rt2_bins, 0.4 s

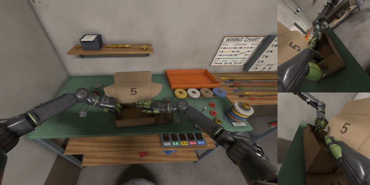R 492 -77 11, 1 53 -85, 39 78 49, 28, tips 51 105 74, 27 143 97, 4 153 102, -17 145 98, -40 122 85. L 485 121 53, 3 -22 -97, -8 97 -22, 5, tips 15 -40 122, 23 -60 124, 6 -60 124, -10 -41 57, -22 -41 51. Base. Camera 101 -2 594, 72 -3 -69, -5 -100 0

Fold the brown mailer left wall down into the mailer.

0 127 128 128 128 128 128 179 128 128 128 128 128 128 128 128 128 128 128 128 128 128 128 128 127 117 152 129 127 255 128 129 128 128 127 128 128 127 128 128 127 128 128 128 128 128 128 128
